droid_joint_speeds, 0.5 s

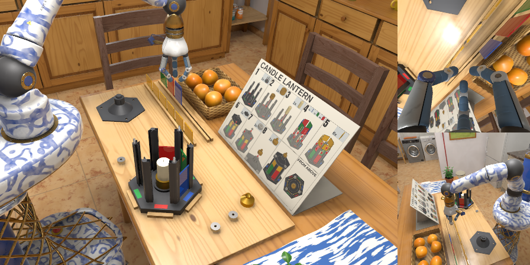R joints -15 42 -55 92 36 66 -33, 514 -186 179, -1 -1 -100, 96 -27 -1, 26, tips 0 -21 146, 18 11 146, -19 11 146. Torso joints 500. Base. Camera -291 -900 763, 63 47 -61, 62 -79 3

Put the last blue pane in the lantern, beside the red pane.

[-0.04, 0.31, 0.08, -0.36, 0.17, 0.09, 0.53, 0.82, 0.000, 0.000, 0.000, 0.000, 0.000, 0.000, 0.000, 0.000, 0.000, 0.000, 0.000, 0.000, 0.000]
